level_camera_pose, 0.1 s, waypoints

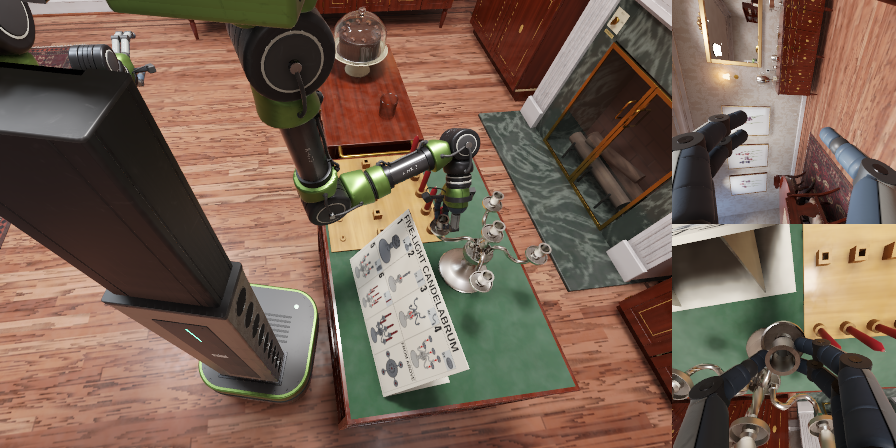R 321 800 517, 3 100 -1, -14 1 99, 22, tips 0 -23 144, 12 19 146, -12 13 146. L -559 585 926, -12 18 98, 2 98 -18, 80, tips 0 49 146, 12 -48 147, -12 -48 147. Base. Camera 1817, 2 85 53, 100 -2 0
R580700379503600499486501599022t500500500i500500500m500500500 L360646481488518598502598482080t500500500i500500500m500500500 B500500500

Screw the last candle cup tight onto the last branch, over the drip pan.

R580700379503600499459502591023i500501500m500502500 L360646481488519597501598481080
